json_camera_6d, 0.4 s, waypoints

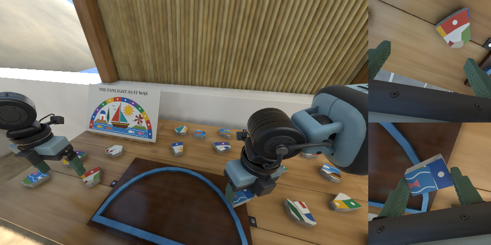R 154 192 332, 0 83 55, 97 -13 20, 61. L -379 148 383, 0 84 54, 100 4 -6, 110. Base. Camera 425, 0 -84 -55
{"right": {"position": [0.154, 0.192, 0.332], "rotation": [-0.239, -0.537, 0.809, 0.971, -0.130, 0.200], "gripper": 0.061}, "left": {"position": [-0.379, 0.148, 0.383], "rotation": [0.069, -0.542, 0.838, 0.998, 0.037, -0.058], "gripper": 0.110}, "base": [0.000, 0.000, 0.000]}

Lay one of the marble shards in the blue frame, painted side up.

{"right": {"position": [0.112, 0.238, 0.267], "rotation": [0.258, -0.528, 0.809, 0.966, 0.141, -0.215], "gripper": 0.038}, "left": {"position": [-0.379, 0.148, 0.383], "rotation": [0.069, -0.542, 0.837, 0.998, 0.037, -0.058], "gripper": 0.110}, "base": [0.000, 0.000, 0.000]}
